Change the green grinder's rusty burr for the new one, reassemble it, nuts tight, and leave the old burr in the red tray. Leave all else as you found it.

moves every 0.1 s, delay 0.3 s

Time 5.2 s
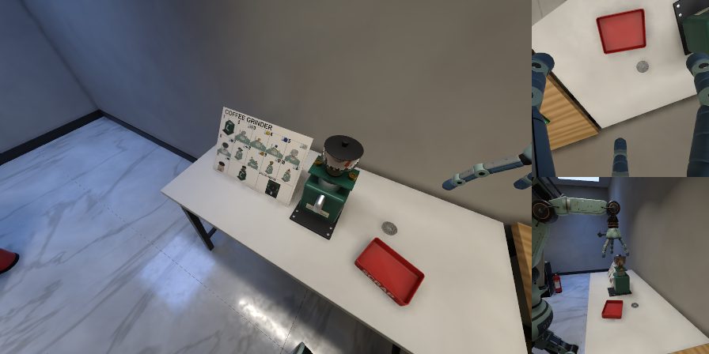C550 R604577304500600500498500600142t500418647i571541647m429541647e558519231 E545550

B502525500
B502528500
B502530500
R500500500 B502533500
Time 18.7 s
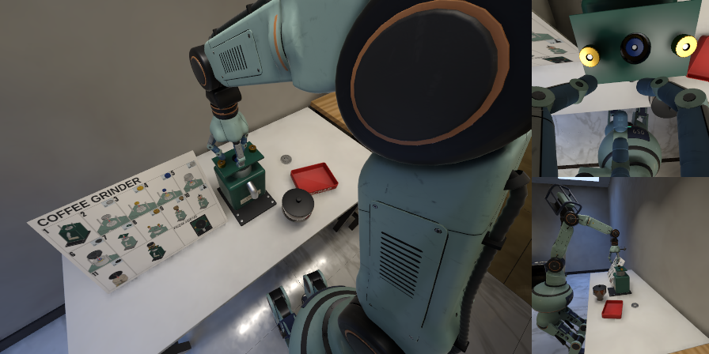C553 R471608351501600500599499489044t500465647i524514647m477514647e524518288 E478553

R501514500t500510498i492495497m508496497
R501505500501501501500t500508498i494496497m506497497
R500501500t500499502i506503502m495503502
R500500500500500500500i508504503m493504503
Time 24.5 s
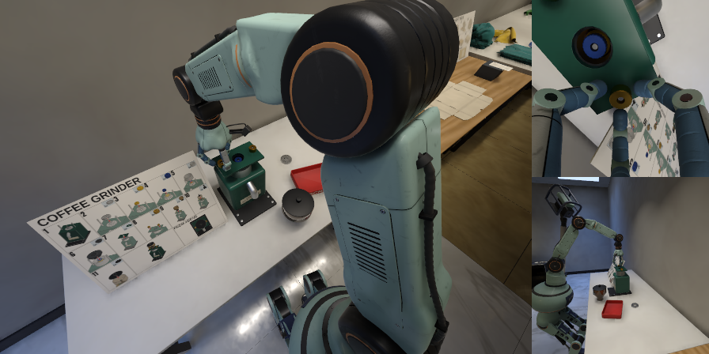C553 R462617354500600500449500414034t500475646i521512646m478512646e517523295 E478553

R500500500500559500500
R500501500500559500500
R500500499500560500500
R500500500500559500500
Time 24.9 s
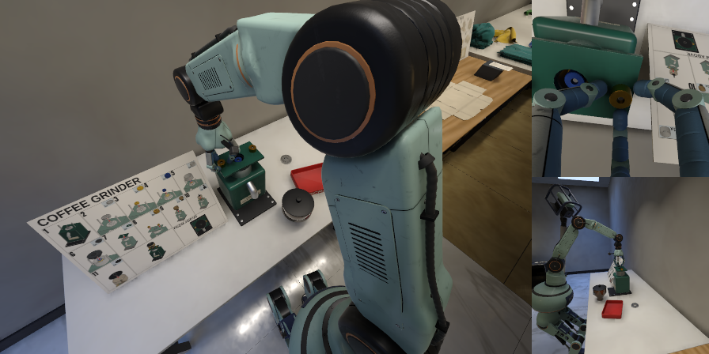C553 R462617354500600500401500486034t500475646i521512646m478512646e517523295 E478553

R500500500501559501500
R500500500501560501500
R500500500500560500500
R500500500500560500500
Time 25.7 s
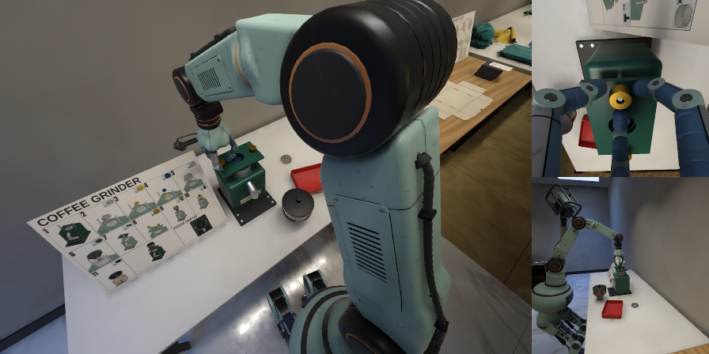C553 R462617354500600500507500600034t500475646i521512646m478512646e517523294 E478553

R500500500501560500500
R500500500501559500500
R500500500500559500500
R500500500500560501500
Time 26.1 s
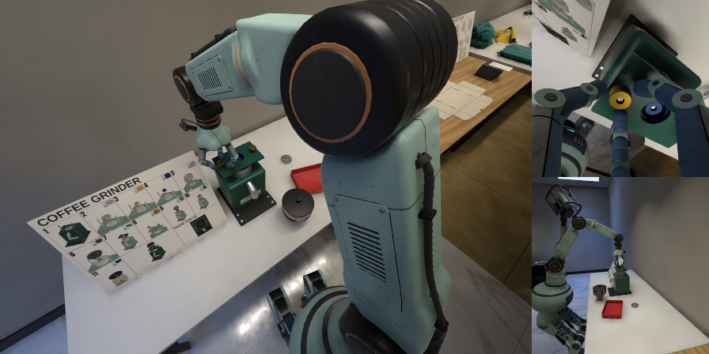C553 R462617354500600500583500556034t500475646i521512646m478512646e517523295 E478553

R500500500501556500500
R500500500500535500500
R500500500500513500500
hold
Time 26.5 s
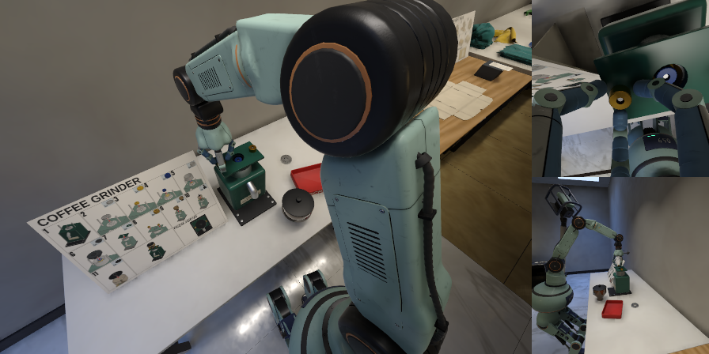C553 R462617354500600500595500470034t500475646i521512646m478512646e517523295 E478553

hold
R500500500500498500500t500504500i496498500m504498500
R500500500500497500500
R500500500500496500500t500504500i496498500m504498500
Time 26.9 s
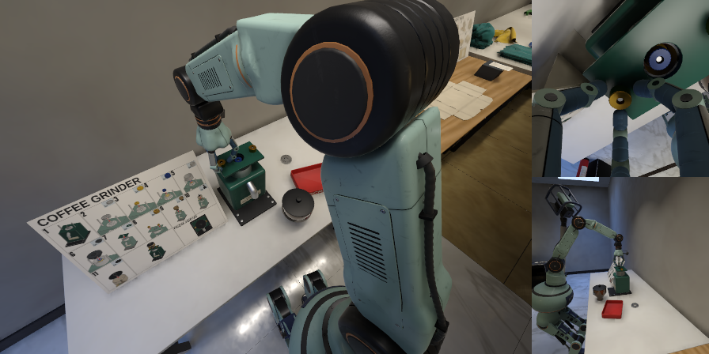C553 R462617354500600500582500442034t500475646i521512646m478512646e517523294 E478553

R500500499500492500500t500504500i496498500m504498500
R500500499500472500500t500504500i496498500m504498500
R500500500500452500500t500504500i496498500m504498500
R500500500500442500500t500501500i499499500m501499500
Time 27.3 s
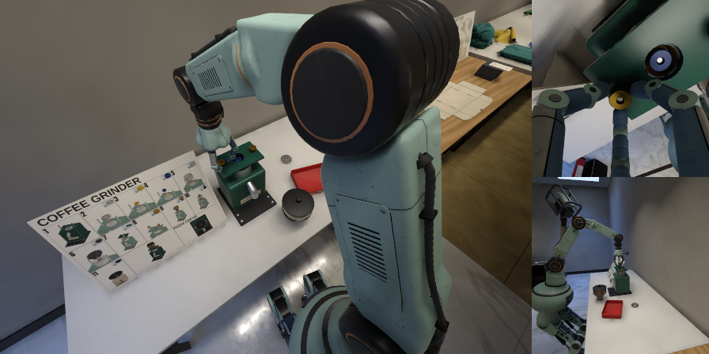C553 R462617354500600500584500446026t500479646i518511646m482511646e517523294 E478553

R500500500500440500500t500506497i492494495m508495495
R500500500500441499500t500512494i485489491m515491491
R500500500500440499500t500516492i481486487m520489488
R499499500499440500500
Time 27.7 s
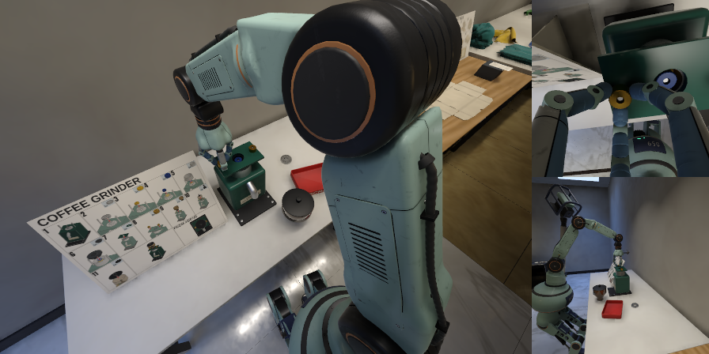C553 R462617353500600500600500504022t500481647i516511647m484509647e517523294 E478553

R500499500499439500500m518490489
R500499500500440500500
R500499499500440500500i483486489
R500499499500440499500
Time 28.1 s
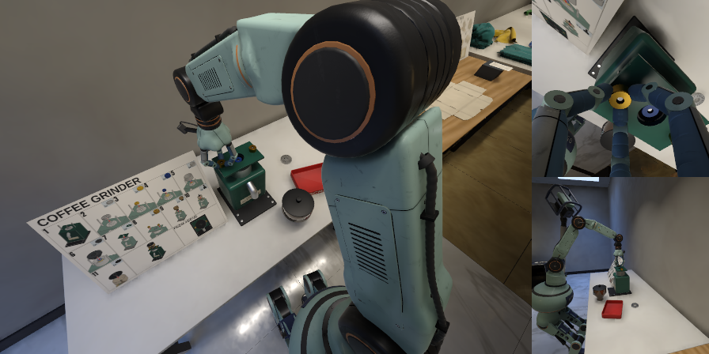C553 R462618354500600500560500580018t500483646i514510646m486508646e517523294 E478553

R500499499500440499500
R500499499500440499500
R500499499499440500500
R500499499499439500500
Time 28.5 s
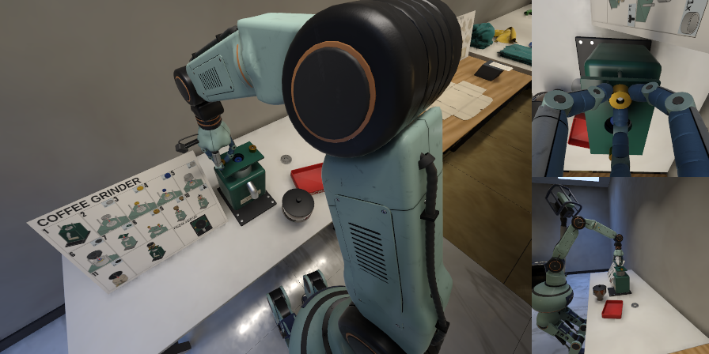C553 R462617354500600500475500597018t500483646i514510646m486509646e517523294 E478553

R500499499500439499500i484485488
R500499499500439499500
R501499500500441500500
R501499500500441500500
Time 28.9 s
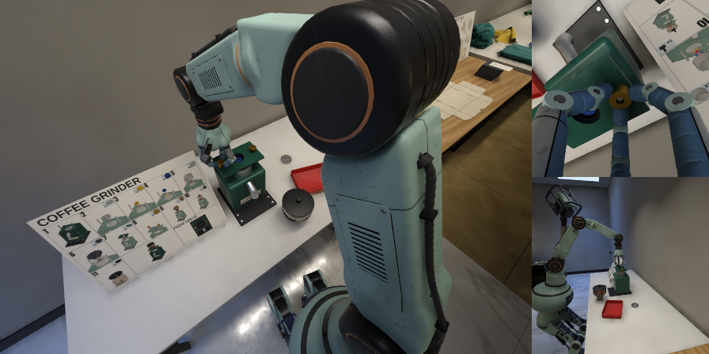C553 R462617354500600500409500542018t500482646i514510646m486508646e517523294 E478553

R501499500500441499500
R501499500500439499500
R501499500500440500500
R501499500500440500500
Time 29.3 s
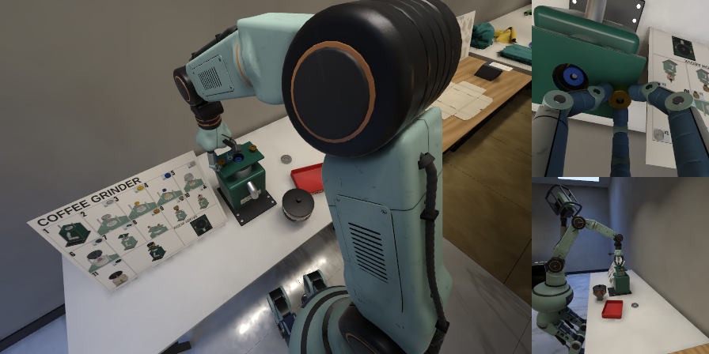C553 R462617354500600500411500455018t500482646i514510646m486509646e517523294 E478553

R501499500500440499500i484484489
R500499500500441499500
R500499501500444500500
R501499501500465500500
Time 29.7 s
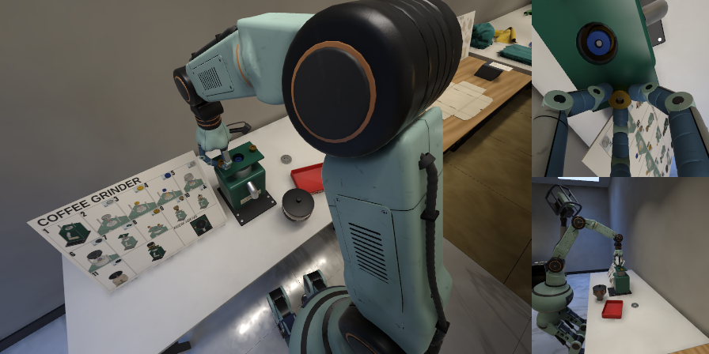C553 R462617353500600500481500402018t500482646i514510646m486508646e517523294 E478553

R500499501500487500500
R500499501
R500499501500500500500
Rt500511495i487489492m513492493
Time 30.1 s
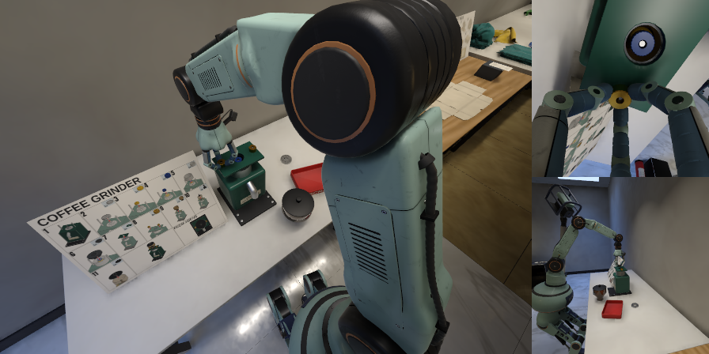C553 R462617353500600500551500414018t500482646i515509646m486509646e517523294 E478553

R500499501500501500500t500504498i496496498m505497498
R500499501500503500500t500499500i501500500m499501500
R500499500500505500500t500497500i503501500m497502500
R500500500500509500500t500495500i504502500m496502500
R500500500500528500500t500494500i505503500m494502500
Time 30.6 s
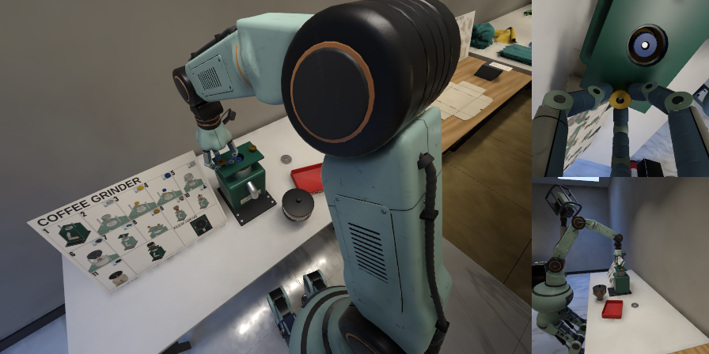C553 R462617353500600500553500415019t500482646i515509646m486509646e517523294 E478553

R500500500500548500500t500496500i504502500
R500500500500558500500
R500500500500559500500
R500500500501560500500
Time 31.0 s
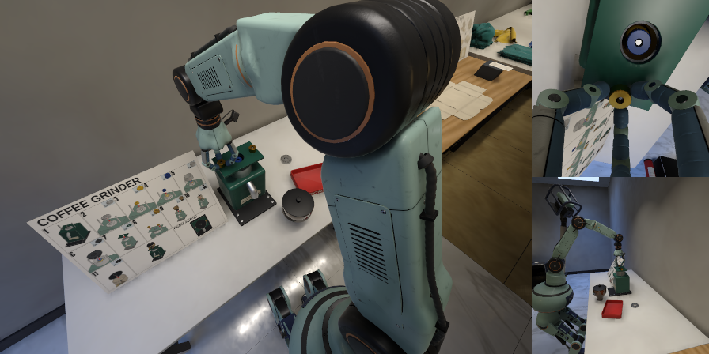C553 R462617353500600500534500406028t500477646i519511646m482511646e517523294 E478553

R500500500501560500500
R500500500500559501500
R500500500500560501500
R500500500500560500500
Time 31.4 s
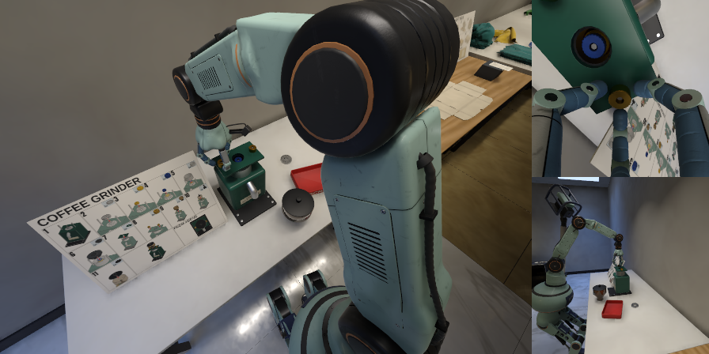C553 R462617353500600500449500414033t500475646i521513646m479512646e517523294 E478553

R500500500500559500500
R500500500500561500500
R500500500500560500500
R500500500500560500500
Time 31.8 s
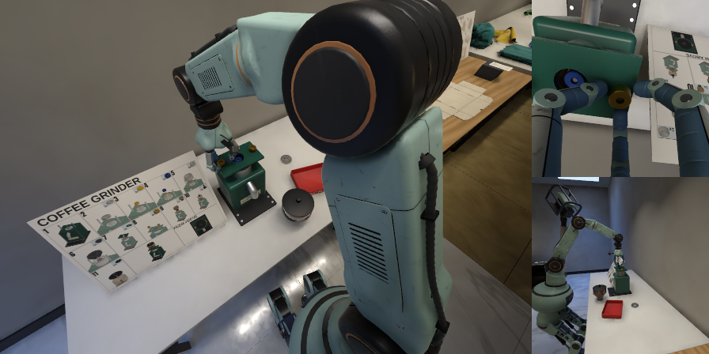C553 R462617353500600500401500485033t500475646i521513646m478512646e517523294 E478553

R500500500501559501500
R500500500501560501500
R500500500500560500500
R500500500500559500500
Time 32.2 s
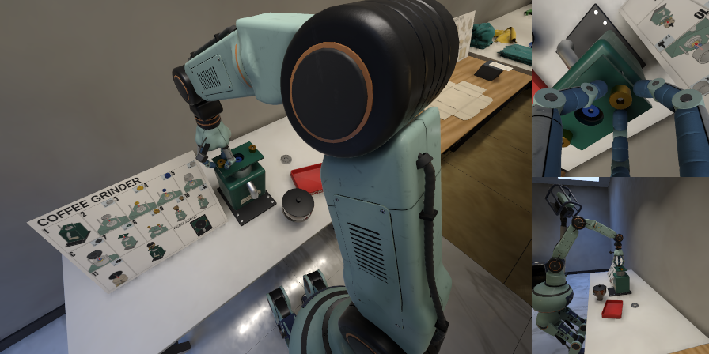C553 R462617353500600500427501568033t500475646i521513646m478512646e517523294 E478553

R500500500500559500500
R500500500500559501500
R500500500501560501500
R500500500501560500500
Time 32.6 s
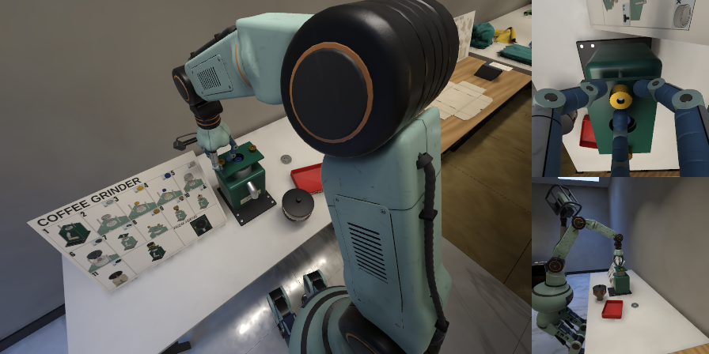C553 R462617353500600500508500600033t500475646i521513646m478512646e517523294 E478553

R500500500500560500500
R500500500500559500500
R500500500500559500500
R500500500501559500500
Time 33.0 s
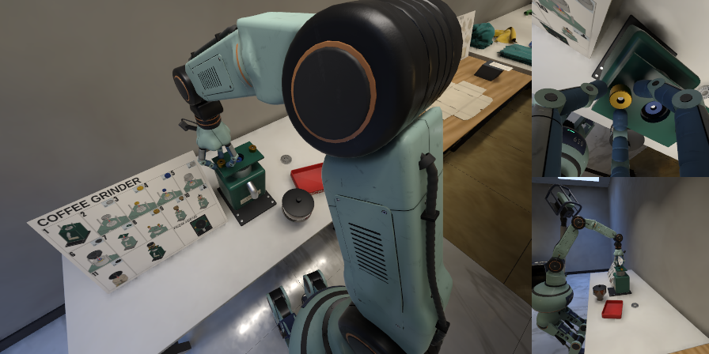C553 R462617353500600500583500556033t500475646i521513646m478512646e517523294 E478553

R500500500501555500500
R500500500500534501500
R500500500500513500500
R500500500500502500500
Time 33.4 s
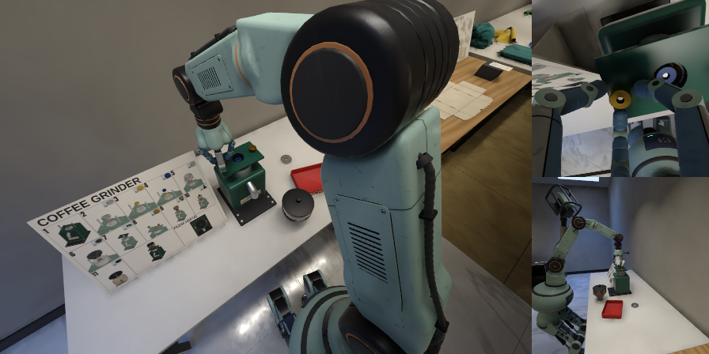C553 R462617354500600500595500470033t500475646i521513646m478512646e517523294 E478553

hold
R500500500500500500500
hold
Rt500504500i496498500m504498500
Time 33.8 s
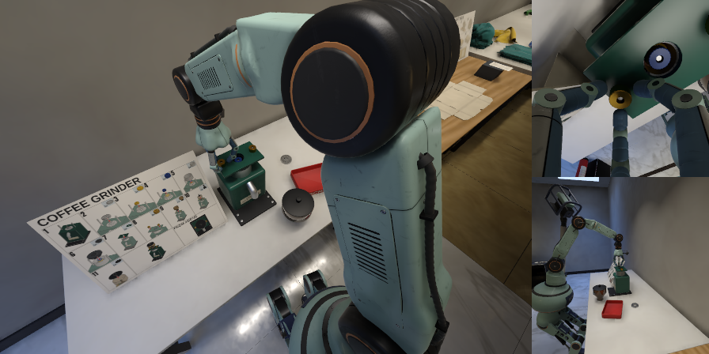C553 R462617353500600500582500443033t500475646i521513646m478512646e517523294 E478553

R500500500500499500500
R500501500500498500500t500504500i496497500
R500501500500496500500t500504500i496497500m504498500
R500500500500491500500t500504500i496497500m504498500
R500500500500472500500t500504500i496498500m504498500
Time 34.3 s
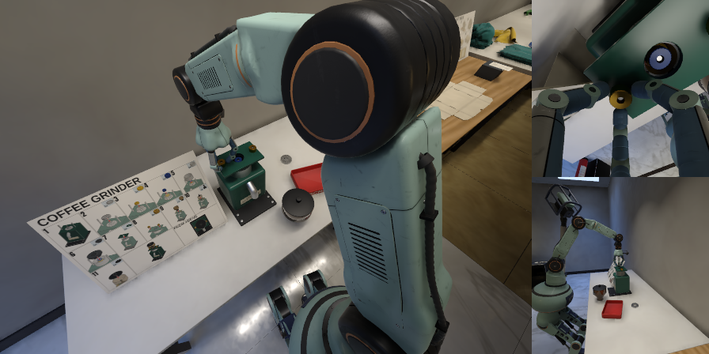C553 R462617354500600500582500443027t500479646i518511646m481511646e517523294 E478553

R500500500500452500500t500501500i499499500m501500500
R500500500500443500500t500505497i492494495m509496495
R500500500500441499500t500511494i484489490m516492491
R500500500500440499500t500515492i480487487m521489488
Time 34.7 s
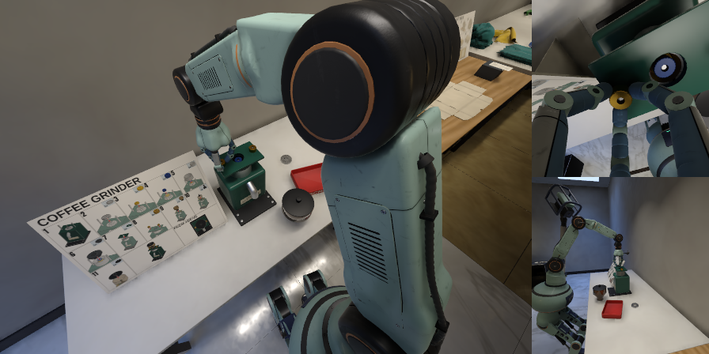C553 R461617354500600500596500471022t500482647i516510647m483509647e517523294 E478553

R500499500499440500500m520490489
R500499500499440500500
R500499500500441500500i482487488m520491489
R500499500500440500500
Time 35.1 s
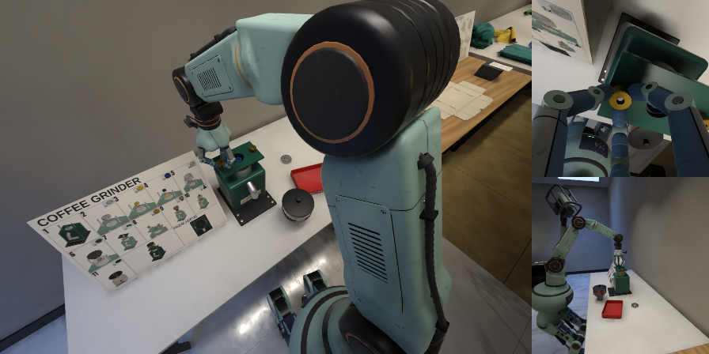C553 R462617353500600500583500556019t500483645i515510646m484508646e517523294 E478553

R500499500500439500500
R500499500500440499500
R500499499500440499500
R499499499499440499500
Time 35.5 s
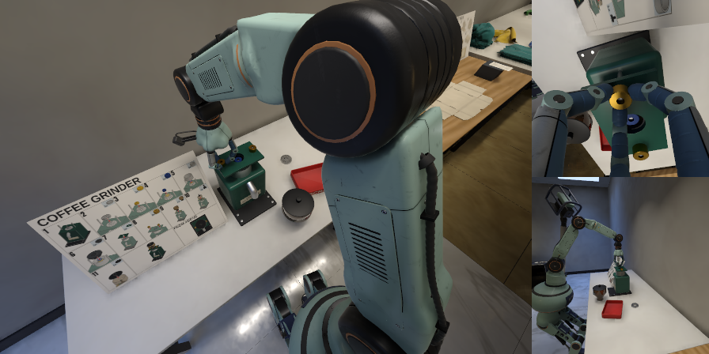C553 R462617354500600500509500600019t500483645i515509646m485508646e517523294 E478553

R500499499499440500500
R500499499499441500500
R500499499500440500500
R500499499500440499500i482486488m520492488
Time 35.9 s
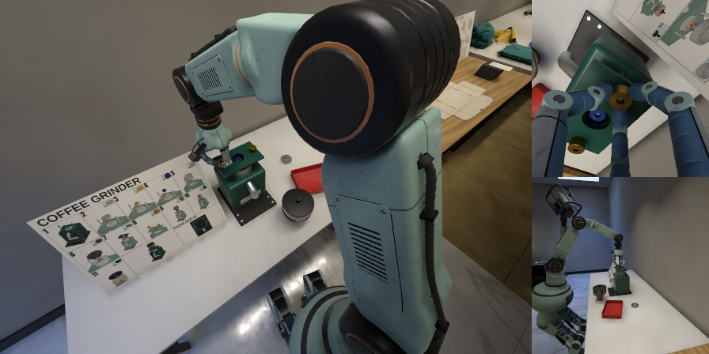C553 R462617353500600500427500569018t500483645i514509646m485508646e517523294 E478553

R500499499500440499500
R500499499500440499500
R501499499500439500500
R501499499499440500500
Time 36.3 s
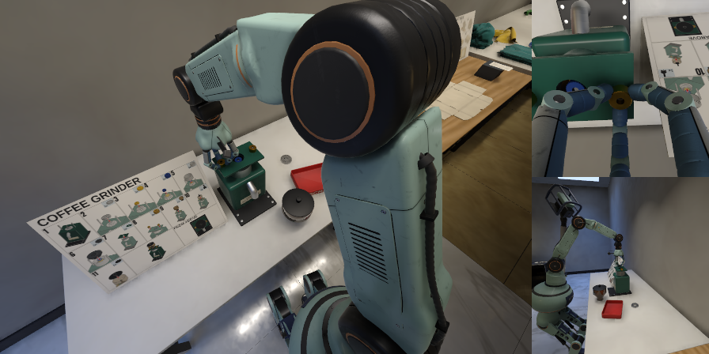C553 R462617354500600500401500486018t500483645i515509646m485508646e517523294 E478553

R501499499499441499500
R501499500500440499500
R501499500500440500500
R501499500500440500500
